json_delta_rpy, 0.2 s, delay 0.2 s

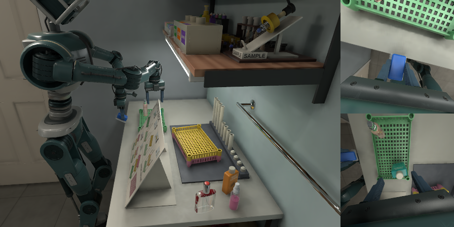R 462 126 174, 0 0 -100, 99 17 0, 74. L 262 179 62, 0 0 -100, -1 -100 0, 35. Base. Camera 377 -1064 670, 13 89 -44, 99 -14 0

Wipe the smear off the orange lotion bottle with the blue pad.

{"left": {"grip": 0.00}, "base": {"forward": -4.7, "left": -23.3, "turn_left": 6.0}}
